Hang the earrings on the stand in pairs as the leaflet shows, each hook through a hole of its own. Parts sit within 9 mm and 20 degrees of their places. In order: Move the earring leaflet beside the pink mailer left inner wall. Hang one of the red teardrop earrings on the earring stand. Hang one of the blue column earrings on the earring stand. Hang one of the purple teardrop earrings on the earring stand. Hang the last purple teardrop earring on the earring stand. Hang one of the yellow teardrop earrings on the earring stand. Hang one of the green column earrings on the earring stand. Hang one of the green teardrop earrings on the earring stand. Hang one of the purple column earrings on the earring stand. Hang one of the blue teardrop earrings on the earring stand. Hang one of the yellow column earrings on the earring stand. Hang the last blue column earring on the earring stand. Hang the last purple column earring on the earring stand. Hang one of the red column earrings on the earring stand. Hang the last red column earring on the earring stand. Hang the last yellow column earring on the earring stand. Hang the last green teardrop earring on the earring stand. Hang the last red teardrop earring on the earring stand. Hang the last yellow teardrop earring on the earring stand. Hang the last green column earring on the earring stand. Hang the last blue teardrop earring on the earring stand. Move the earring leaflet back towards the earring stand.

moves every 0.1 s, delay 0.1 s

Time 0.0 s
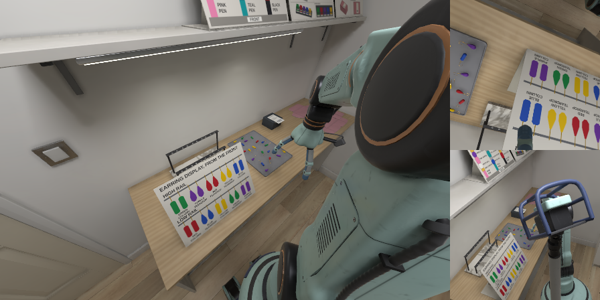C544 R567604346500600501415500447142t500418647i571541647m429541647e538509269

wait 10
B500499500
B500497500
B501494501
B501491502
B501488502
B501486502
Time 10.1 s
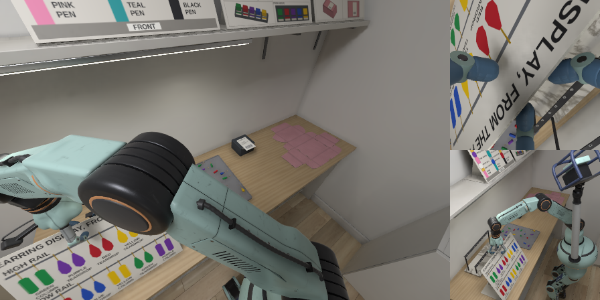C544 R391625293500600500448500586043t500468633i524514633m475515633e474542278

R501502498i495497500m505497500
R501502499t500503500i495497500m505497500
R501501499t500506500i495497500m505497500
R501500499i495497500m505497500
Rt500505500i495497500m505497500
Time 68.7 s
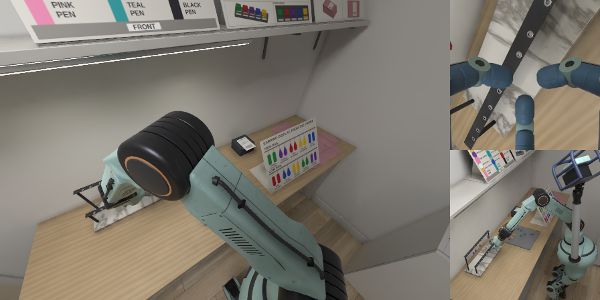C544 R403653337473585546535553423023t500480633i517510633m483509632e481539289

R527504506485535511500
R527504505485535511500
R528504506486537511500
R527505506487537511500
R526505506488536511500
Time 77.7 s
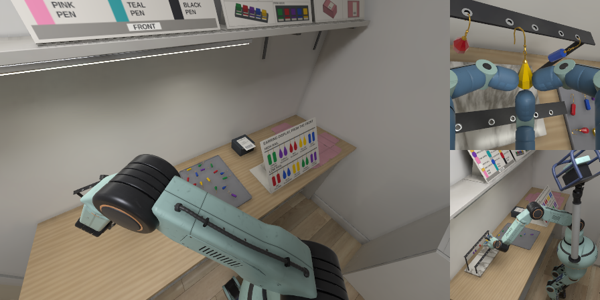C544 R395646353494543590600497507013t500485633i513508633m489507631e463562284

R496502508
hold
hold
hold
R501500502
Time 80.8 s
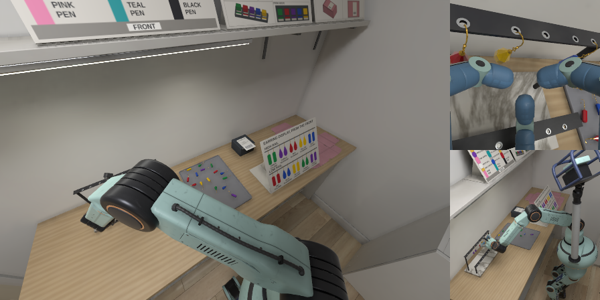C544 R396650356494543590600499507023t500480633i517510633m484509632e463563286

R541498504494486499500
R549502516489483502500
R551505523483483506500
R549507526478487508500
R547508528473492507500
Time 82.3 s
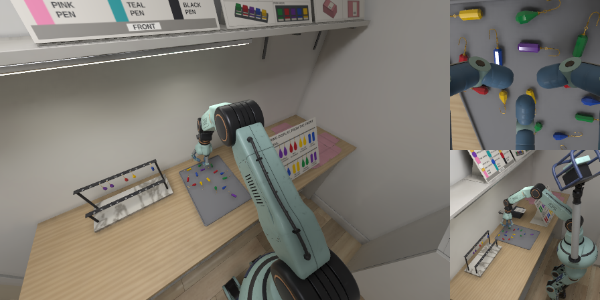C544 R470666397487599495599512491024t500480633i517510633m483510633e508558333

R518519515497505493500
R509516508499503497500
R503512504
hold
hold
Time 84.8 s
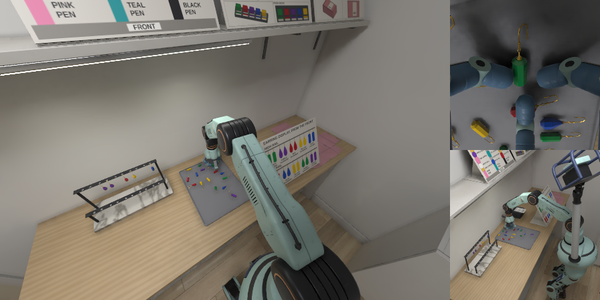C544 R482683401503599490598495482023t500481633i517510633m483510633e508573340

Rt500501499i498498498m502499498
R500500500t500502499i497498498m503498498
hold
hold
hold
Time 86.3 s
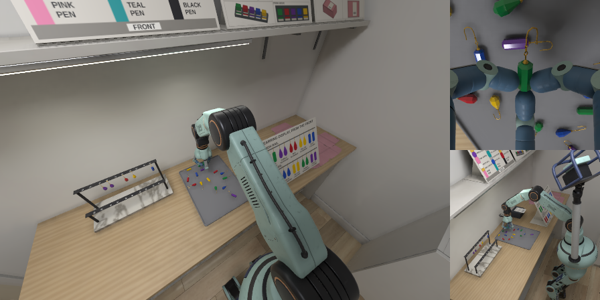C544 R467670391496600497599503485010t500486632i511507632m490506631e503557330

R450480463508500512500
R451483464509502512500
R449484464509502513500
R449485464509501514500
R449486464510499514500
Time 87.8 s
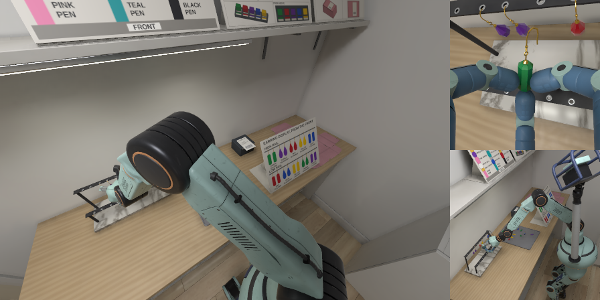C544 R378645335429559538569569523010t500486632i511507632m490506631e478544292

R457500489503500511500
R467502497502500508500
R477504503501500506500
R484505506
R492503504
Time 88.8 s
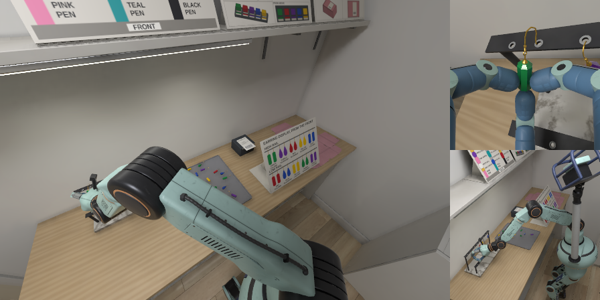C544 R355646331418541540554580527010t500486632i511507632m490506631e466559289

R498504502
R497504502
R497503501
R498503500
R499501500
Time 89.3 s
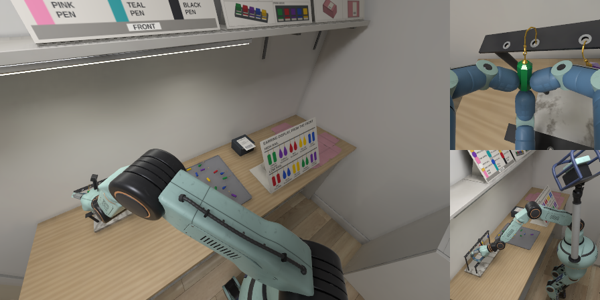C544 R353648332419542540554580527010t500486632i511507632m490506631e465561290

hold
Ri499498500
hold
hold
R499502499i499498499
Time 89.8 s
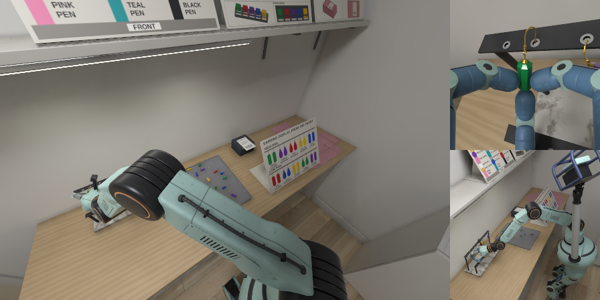C544 R353648332418542540554580527010t500486632i512507633m490506631e465561290

R499504498
R500504498m500500501
R501504498i500499499
R501503498
Rm499500500
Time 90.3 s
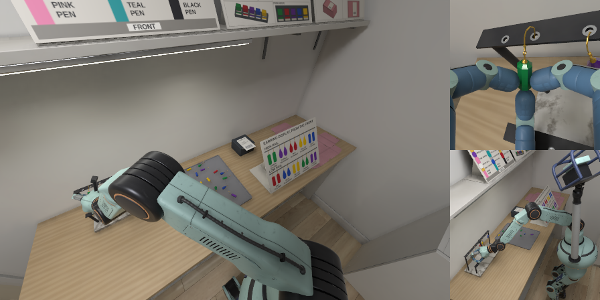C544 R353650331418541540554580527011t500486632i512507633m490506631e464562290

Rt500501500
hold
hold
Rt500500499i500499500
Rt500499499i501501500
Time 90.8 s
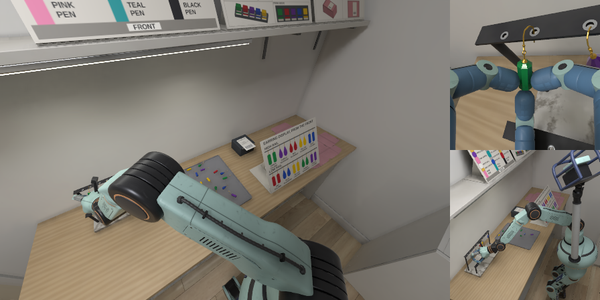C544 R353650331418542540554580527011t500486632i512507633m489506632e464562289

Rt500497500i503502500m497502500
Rt500495500i505503500m496503500
Ri504502500m495503500
hold
Rm498501501
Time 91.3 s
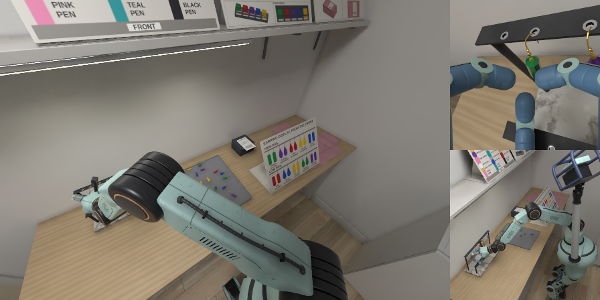C544 R353650331418542540554580527020t500481632i516510633m485509631e464562289

R502500500
R512498497501499497500m499501501
R525496494504496492500
R536496496512490485500t500500501
R543499500519483478500
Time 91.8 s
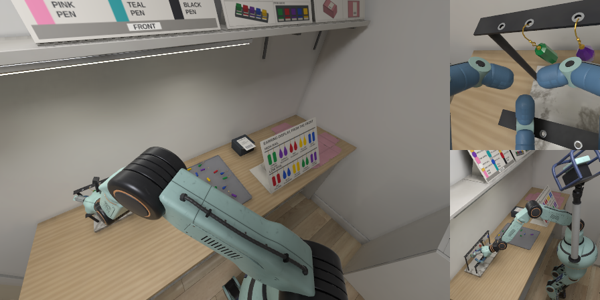C544 R359650329420545539557576531023t500480632i517510633m483510632e467557289

R543502504522479475500
R544504506523478474500
R550506509517480474500
R558508512509483474500
R561509515499492477500
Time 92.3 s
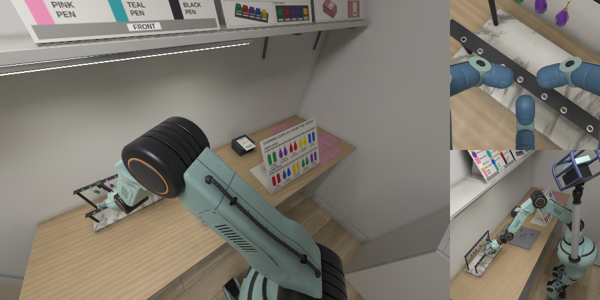C544 R384651331432565533562528574024t500480633i517510633m483510632e479543292

R563510518492500480500
R562510518488504483500
R564511520488505483500
R564511521491498483500
R562511521495488482500
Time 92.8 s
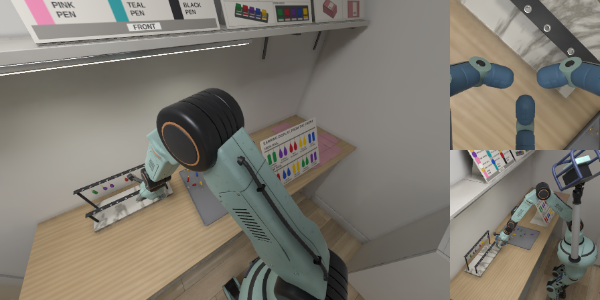C544 R421658341461590519566513574024t500480633i517510633m483510632e494534300

R553509518500476483500
R543508515504466485500
R534506512505461488500
R530505510505460490500
R528505510505460491500
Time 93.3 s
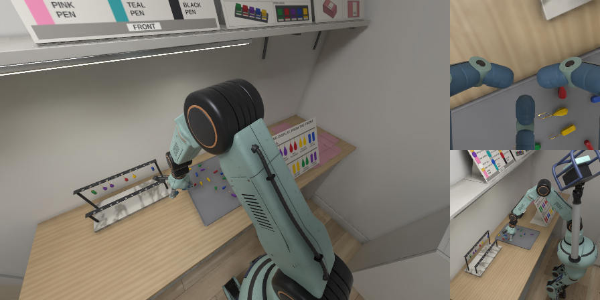C544 R445662348478597508526498597024t500480633i517510633m483510632e500534305

R527505510505460491500
R528505510504460491500
R530505510502460491500
R531506511501460492500
R533508513500460492500
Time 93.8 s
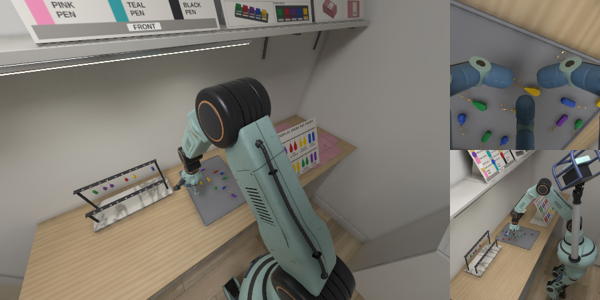C544 R463665354492600503444493583024t500480633i517510633m483510632e504535310

R537510514499461492500
R540511515498463492500
R536512513497472494500
R528514510497483496500
R518514507498492497500
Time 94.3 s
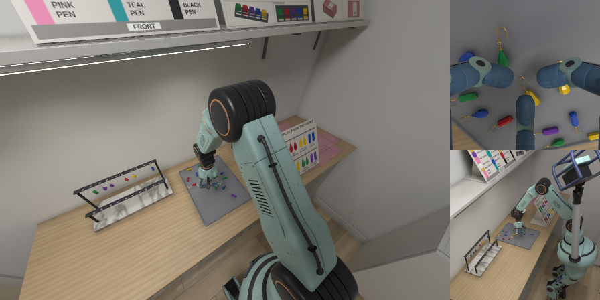C544 R483671361504600498406504534024t500480633i517510633m483510632e508539318

R510512504499499498500
R505508502499501499500
hold
hold
hold
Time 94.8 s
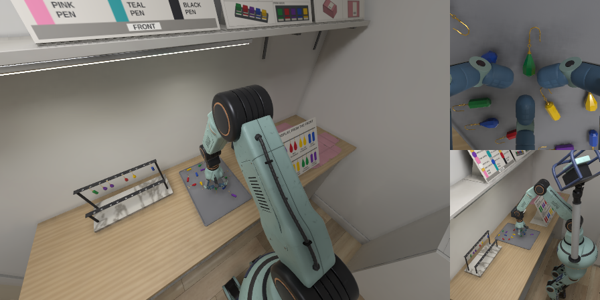C544 R487675363506600496405507531024t500480633i517510633m483510632e508542320

R497508503503500500500
R495515507505500501500
R496517505504500501500
R498515502
R500511500
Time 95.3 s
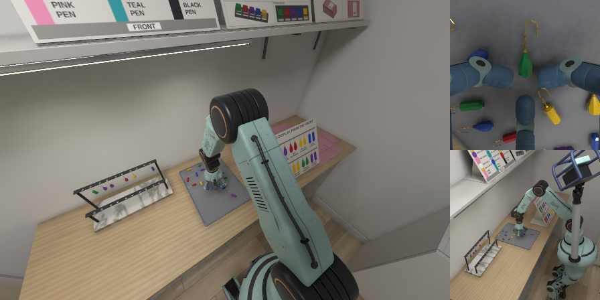C544 R486682365505600501405505531024t500480633i517510633m483510632e506546323

R499506500
R495501499
R491497498
R493497499
hold
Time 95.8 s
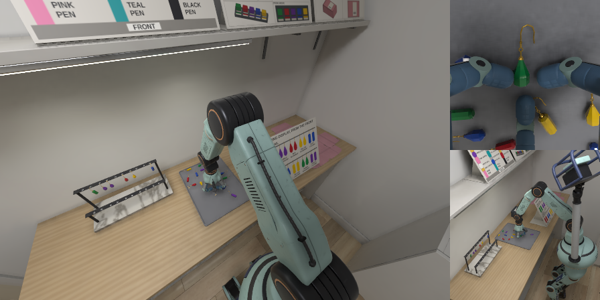C544 R484683364505600501405504531024t500480633i517510633m483510632e505547323

R500500500
hold
hold
hold
R502502501t500505500i496497500m504497500
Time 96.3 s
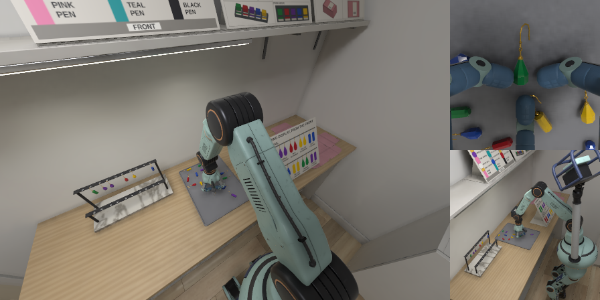C544 R483683364505600501405504531024t500480633i517510633m483510632e504547323

R503503501
R502502501t500505500i496497500m504497500
R501501500t500500499i498499499m501499499
Rt500500498i498499498m501500498
Rt500502499i497498498m503499499
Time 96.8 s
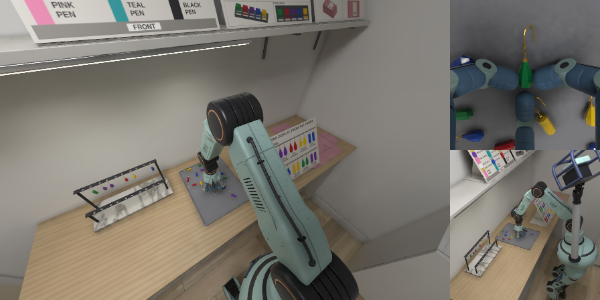C544 R484684365505600501405504531015t500485633i514508633m487507632e505547323

Rt500503499
Rm502499500
hold
hold
R496489498501501501500
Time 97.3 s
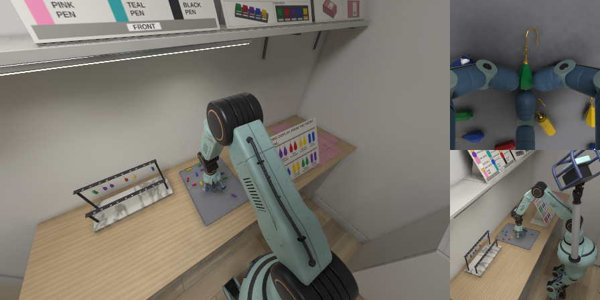C544 R484684365505600501405504531012t500485632i513508632m489506631e505547323

R491479495503505502500
R482477489505518504500
R475480486505531507500
R473485485505536509500
R472489485504537511500
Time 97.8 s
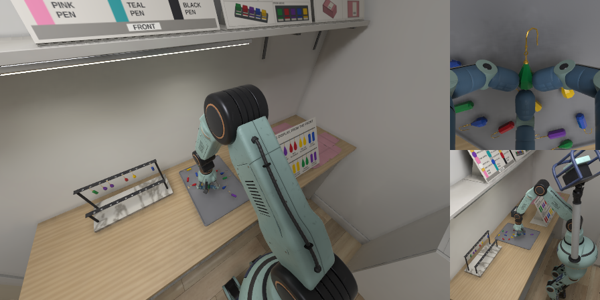C544 R477675361500600507416496554012t500485632i513508632m489506631e505540316

R466491482504533515500
R458492477507526519500
R452492475511510522500
R449493474513499525500
R456495477508507526500
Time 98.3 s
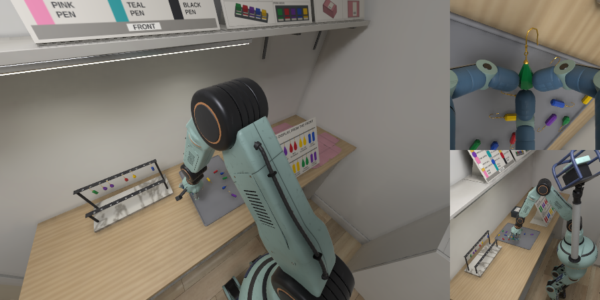C544 R452669350471592526459463583012t500486632i513508632m489506631e500533305

R465497481499519527500
R475498488492526526500
R482499492487527525500
R484500493485527525500
R483499493483526525500
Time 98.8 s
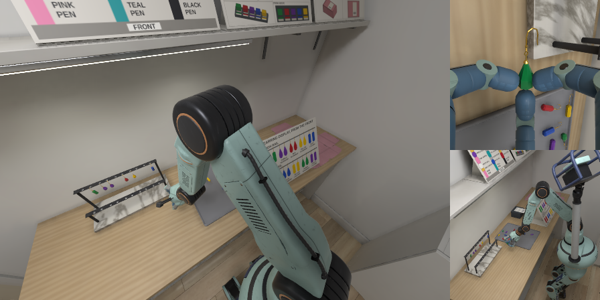C544 R436666342444574537514464592012t500486632i513508632m489506631e493537303

R482499494482525525500
R482499494482524526500i498496498
R481500494481522527500
R480500495480520527500
R479500495479519529500
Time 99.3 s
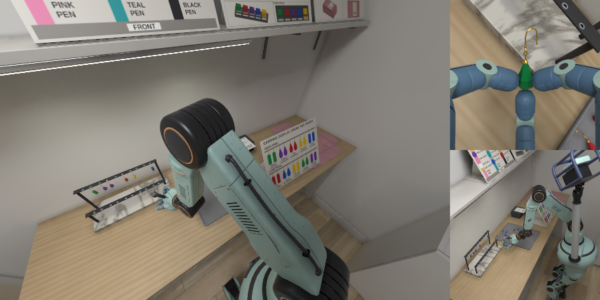C544 R425665338430557543560515579012t500485632i513508632m489506631e485545304

R478500496479517529500
R475501498479515530500
R472502501480513530500
R473504504483510527500
R475504507488507522500
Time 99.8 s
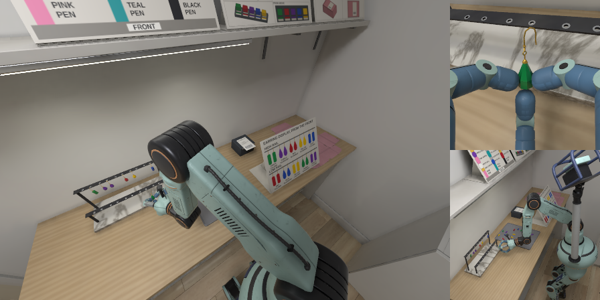C544 R411665338418532547553573543012t500485632i513508632m489506631e474560306

R480504509495503514500
R486504509499501506500
R493502505
R498501501501500500500
hold
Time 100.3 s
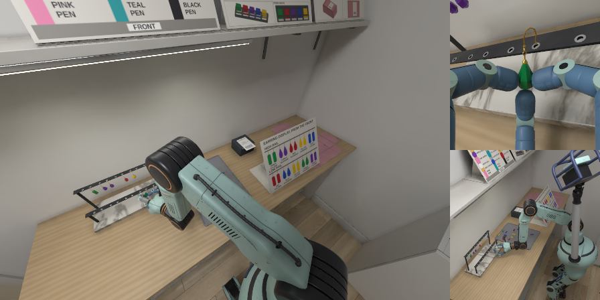C544 R403667341415521548541584535012t500485632i513508632m489506631e471567307

hold
R499501501
R498502501
R497503501
R496503501
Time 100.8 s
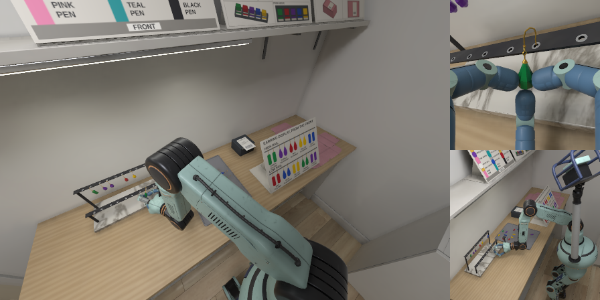C544 R403667342415521549541584536012t500485632i513508632m489506631e471568307

R497503501
R498502501
R499501501
hold
hold
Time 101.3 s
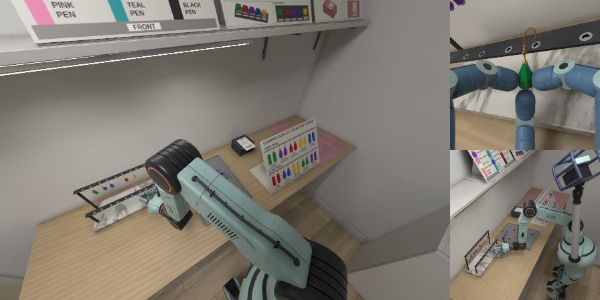C544 R401668342415521549541584536012t500485632i513508632m489506631e470569307

R500502499
R500504498
R500505497
R500504498
R500502499
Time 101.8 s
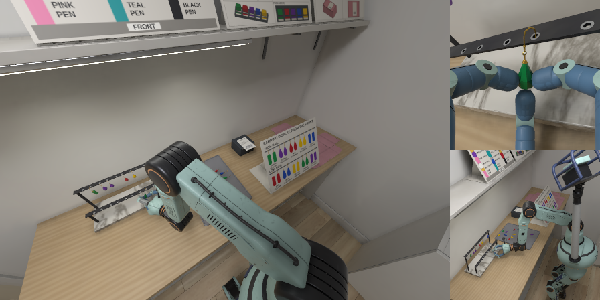C544 R401670341415521549541584536012t500485632i513508632m489506631e470571307

hold
hold
Rt500501500i499498500
Rt500499500i499500500
Rt500498500i502501500m498501500
Rt500495500i504502500m496502500
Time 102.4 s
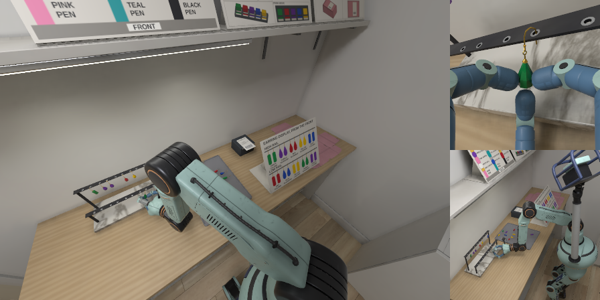C544 R401670341415521549541584536013t500485633i513508633m489506631e470571307

Ri504502500m495503500
hold
Rm497502501
Rm498501501
R506498497499500499500
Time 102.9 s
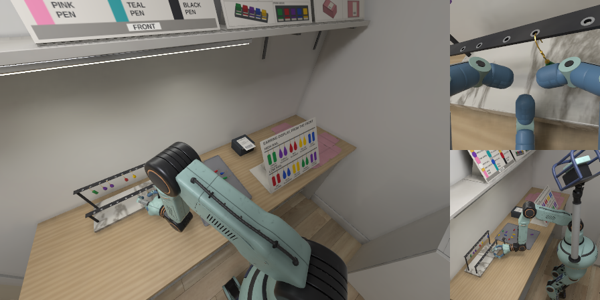C544 R401670341415521549541584536023t500480633i517510633m484509632e470571307

R516494493498500496500
R528486494500500489500
R539478498503499478500
R547473503505497469500
R552473507507494465500
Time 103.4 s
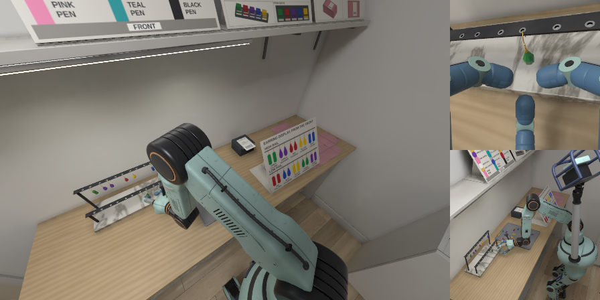C544 R416664339422540548560571538023t500480633i517510633m483510632e477557305

R552477510507490464500
R551482512507487463500
R552486513504486464500
R554491512498487468500
R557497511491493473500
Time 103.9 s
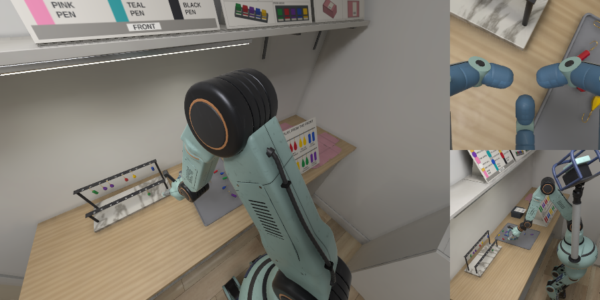C544 R445655345452577541579518559023t500480633i517510633m483510632e502528298

R559502511485502478500
R560506511483508483500
R562511511484509485500
R562515510486506486500
R561519508489500488500
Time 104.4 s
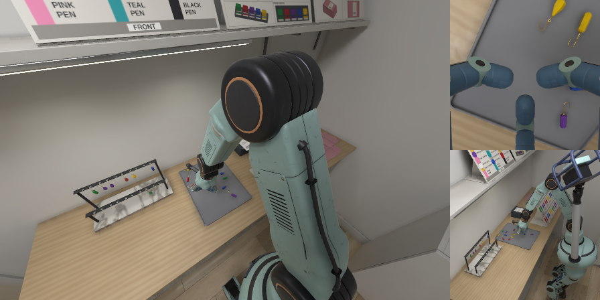C544 R478658349484597519586504551023t500480633i517510633m483510632e514523299

R557521507491497490500
R552522506493496492500
R544522505494496494500
R531520503495498495500
R520517502496500497500
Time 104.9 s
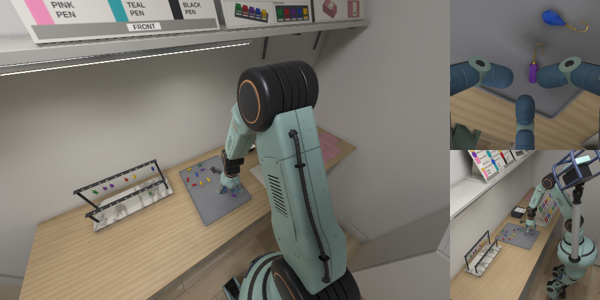C544 R506670352497600504583500556023t500480633i517510633m483510632e520528311

R512515501497502498500
R507511501
hold
hold
hold
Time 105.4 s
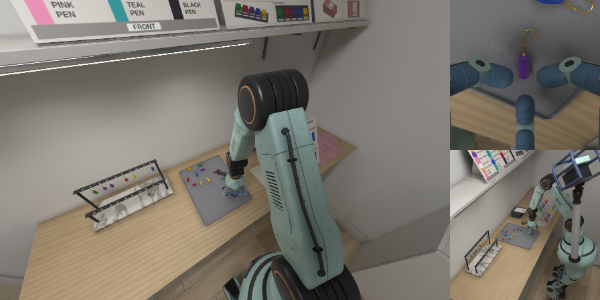C544 R511676352500600500584500554023t500480633i517510633m483510632e521533317

R505508497500501500500
R510515495500502500500
R508517496
R503516498
R500511500
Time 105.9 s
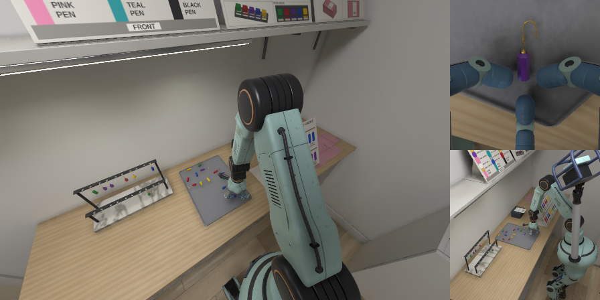C544 R514682351500600500585500553023t500480633i517510633m483510632e521537322

R500505501
R503500504
R504496507
R503496506
hold
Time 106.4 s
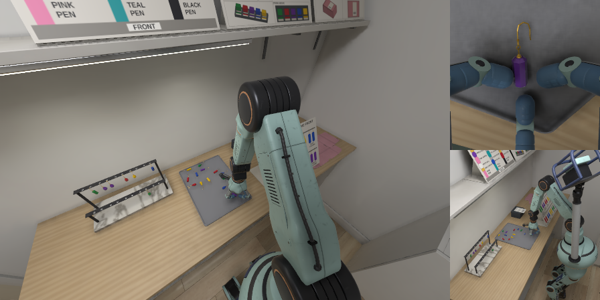C544 R515683353500600500585500553023t500480633i517510633m483510632e521538323

hold
hold
R499503498t500505500i495497500m504498501
R498505496
R498504497t500505500m504497500
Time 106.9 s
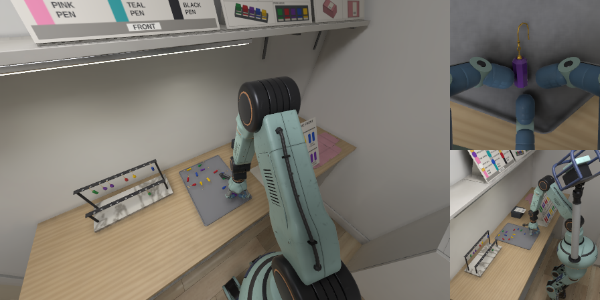C544 R515684352500600500585500553019t500482633i515509633m485509633e521538323

Rt500502499i497499498m503498498
Rt500502499i497499498m503498498
Ri497498498
Ri498498499
Rt500502499
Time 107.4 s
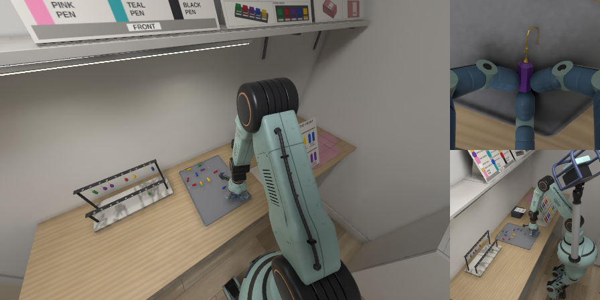C544 R515684352500600500585500553011t500486632i511507632m489506631e521539323

hold
hold
R496489499502499500500
R488478496505497502500
R473475492510493504500
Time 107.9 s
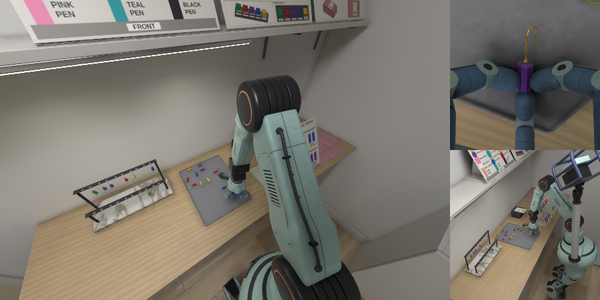C544 R513681351499600502584499554011t500486632i511507632m489506631e521537321

R457478488515488505500
R447483486518485507500
R441488485520486510500
R438491486519494515500
R436493487517503521500
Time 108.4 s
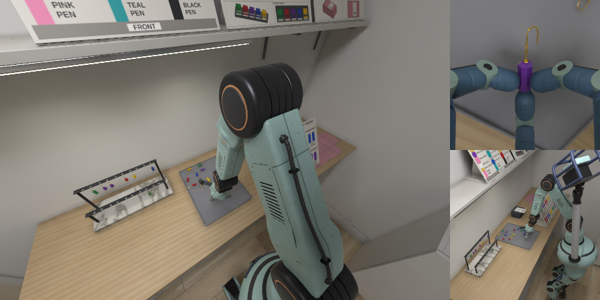C544 R487671346483593531572490569011t500486632i511507632m489506631e513528307

R437495488511511528500
R439496489505514534500i499497500
R441496491500514537500
R441496493496513538500
R440497496493511538500i499498499
